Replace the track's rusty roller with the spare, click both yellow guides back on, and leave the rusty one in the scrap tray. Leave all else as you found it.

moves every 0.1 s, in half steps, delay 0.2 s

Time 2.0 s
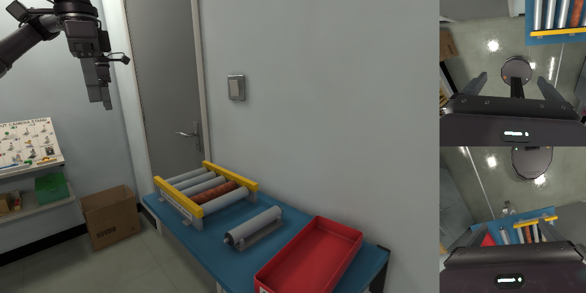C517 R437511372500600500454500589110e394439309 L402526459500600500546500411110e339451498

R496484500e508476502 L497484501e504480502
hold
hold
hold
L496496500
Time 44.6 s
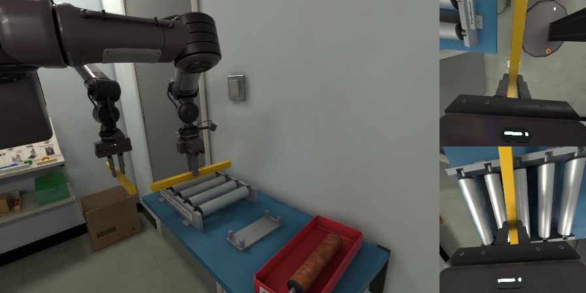C517 R473586442500600500552500415018e488489375 L406585446500600500420500440018e363476491

R515498501500538500500e496490507
R515496501500536500500e496492507
R515496501500536500500e497502505
R513496500500536500500
R513498500500536500500
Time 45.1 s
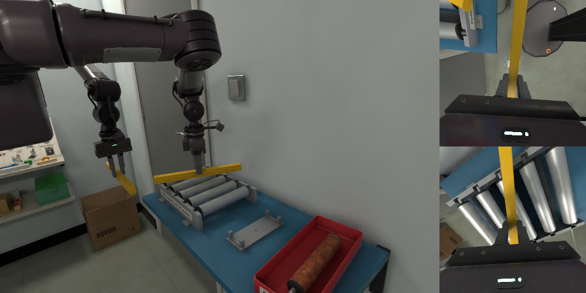C517 R477586443500600500520500402018e488489376 L406585446500600500420500440018e362476491

R515496501501538498500 L506498492
R513498500501538498500e497502505 L515498483
R515498501500536500500e495492511 L532498469
R514498503502536501500e496496507 L545500456
R519498503500536500500e494504508 L559500442
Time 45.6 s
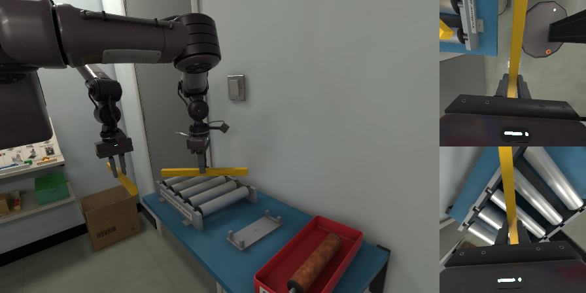C517 R481586444500600500484500401018e488490375 L408585444500600500420500440018e365476490

R524498506500536500500 L572498434
R529498510500536500500 L579498433
R533500515500536500500 L583500439
R536498521501536498500 L588500455e566508446
R536500521501536498500e480506535 L592502469e558504444
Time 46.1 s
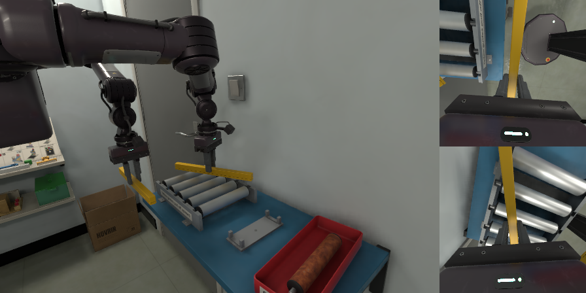C517 R488586447500600500451500413018e487490377 L428585428500600500420500440018e387479480

R537500519500536500500e475500539 L595500481
R536498521500534500500e468506540 L587500493
R529502517501528498500e469514538 L571506498
R519508512499520497500e468518535 L549510500
R509514505501512498500e476518528 L525514499
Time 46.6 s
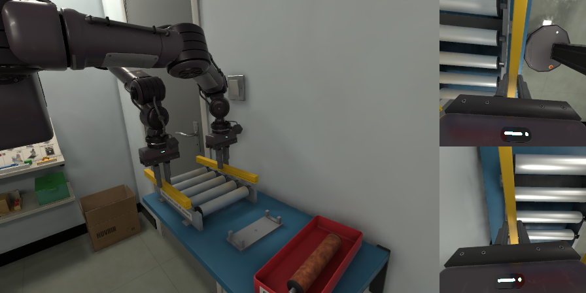C517 R499587453499600500425499434018e481492385 L453586422499600500420499440018e403482466

R500516500e484518519 L506516501
R496510498500500500500e486512515 L499510502
hold
hold
hold
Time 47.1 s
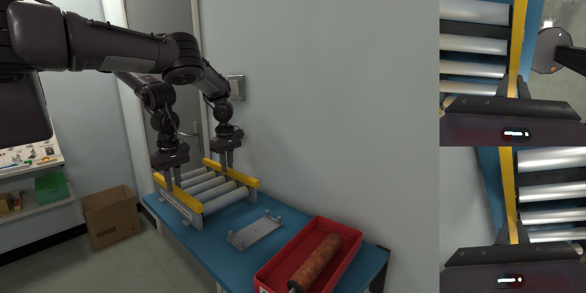C517 R502591454500600500420500440018e477495389 L458591422500600500420500440018e406484461

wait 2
R493498496
R491498495 L496498500
hold
L496498500
hold
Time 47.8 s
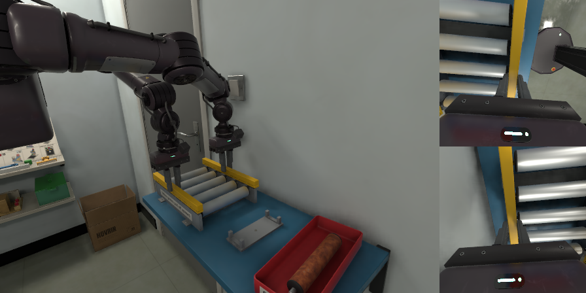C517 R501591454500600500420500440018e478495389 L458590422500600500420500440018e406485461

hold
R494502499 L497504501
R494510499500502500500 L497510501
R494516499 L498514499
R495516497 L498516499500502500500
R495516497 L496518498
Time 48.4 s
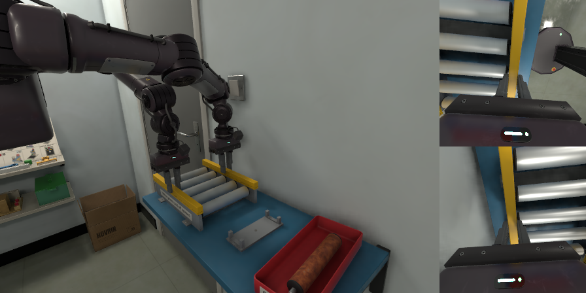C517 R501593455500600499419500441018e476497390 L458592422500600500420500440018e406486461

R496520495 L496518500
R496526495 L496522500
R495530497 L496526500
R495532497 L496526498
hold
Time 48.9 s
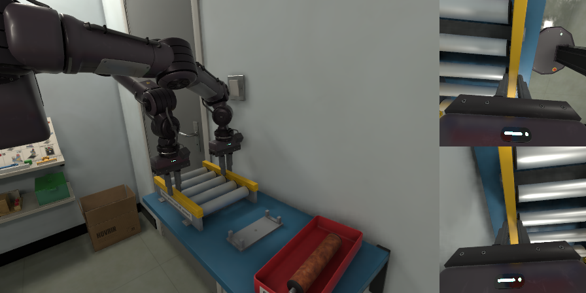C517 R501594455500600500419500441018e475498391 L458594422500600500419500441018e407487460

hold
R496522495 L496518498
R496512495 L496510498
R496502495 L496502500
R496494495 L496494500
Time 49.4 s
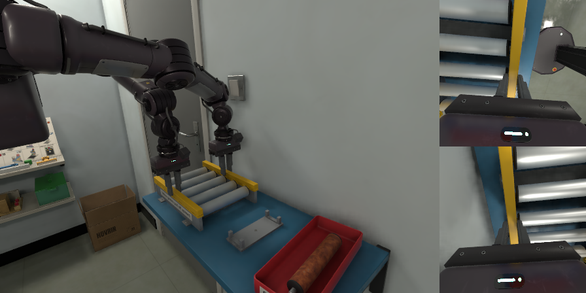C517 R501594455500600500419500441018e474498392 L458594422500600500419500441018e407488460

R496492495 L496492500
hold
hold
R496492495500500500524 L496492500500500500524
hold
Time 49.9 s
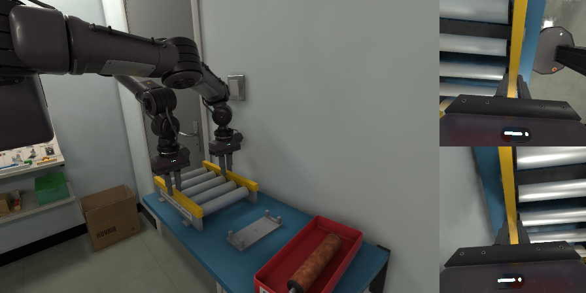C517 R501594455500600500419500441018e477497389 L458594422500600500419500441018e406487461

hold
hold
L496502498
hold
R497498496 L498496499
